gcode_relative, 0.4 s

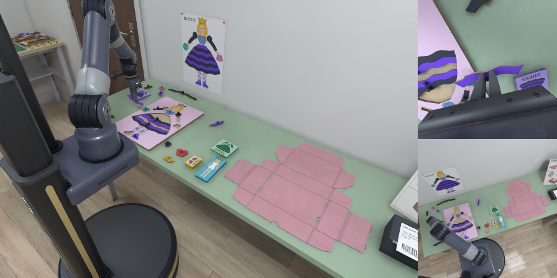R 446 294 71, 0 1 -100, 12 99 1, 10. Base. Camera -288 -776 763, 63 48 -61, 62 -79 2

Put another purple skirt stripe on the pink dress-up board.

G91 G1 X4.5 Y-88.7 Z0.4 A0.0 B0.0 C4.0 S0.2
